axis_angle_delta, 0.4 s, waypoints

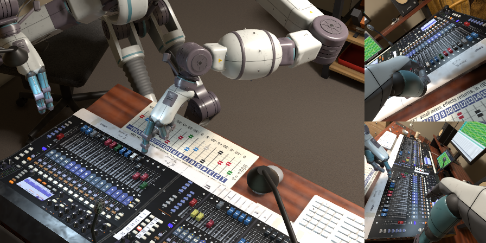R 361 -565 274, 0 0 -100, 100 0 0, 119, tips 21 -14 152, 30 130 154, 6 130 155. L 549 -269 102, 1 1 -100, -40 91 1, 0, tips 44 -96 117, 40 -136 149, 7 -50 80. Camera 1659 -816 1378, -63 34 -70, 49 87 -2

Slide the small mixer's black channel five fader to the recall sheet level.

right position: 0.0 0.0 0.0; thumb: 0.0 0.0 0.0; index: 0.0 0.0 0.0
left position: 0.9 -2.4 -0.8; rotation: -0.14 0.42 0.90 0.7; thumb: 0.0 0.0 0.0; index: 0.0 0.1 0.0; middle: 0.0 0.0 0.0
